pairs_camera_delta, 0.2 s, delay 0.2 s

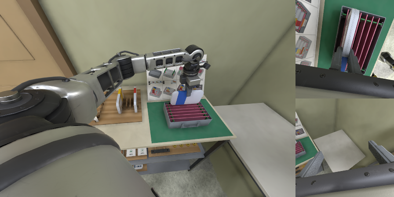R 470 -6 -76, 54 -10 83, 84 -3 -55, 110. L 220 -30 541, 17 71 68, 9 68 -73, 14. Base. Head 42 43. Camera 503, 0 -73 -68

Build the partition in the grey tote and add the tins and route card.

R: position x=+0 y=+0 z=+0 | L: position x=-1 y=+15 z=+13 rotation rx=-0.5 ry=+0.0 rz=+0.0 grip=-14 | base forward=+0 left=+0 turn_left=+0.0 | head pan=-0.2 tilt=+0.0
